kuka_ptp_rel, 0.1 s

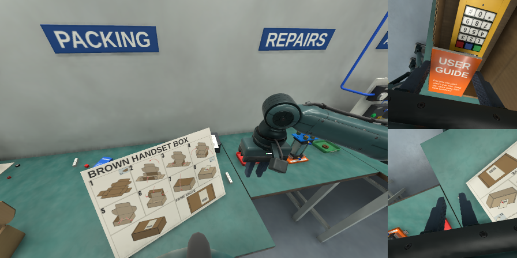R joints 85 48 -74 123 93 -101 71, 372 -172 221, 1 0 -100, -4 100 0, 24. L joints 84 122 -100 85 106 -79 -113, 133 657 117, 6 -19 -98, 95 30 0, 74. Torso joints 368. Base. Camera 117 2 554, 82 2 -57, 3 -100 0

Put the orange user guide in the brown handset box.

L: PTP_REL {A1 0.68, A2 -1.55, A3 -1.32, A4 -1.61, A5 1.11, A6 0.26, A7 -0.22}
L: GRIP(71.9)
